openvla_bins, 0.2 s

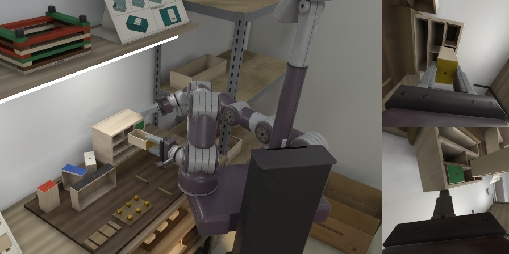R -207 -64 1653, -93 36 -1, 21 51 -83, 0. L -171 64 1546, -82 -30 49, 4 -88 -47, 40. Base. Camera 1042, 8 -86 -51

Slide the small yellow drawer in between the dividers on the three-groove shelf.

128 128 128 128 128 128 1 127 125 129 135 123 131 1 128 128 128
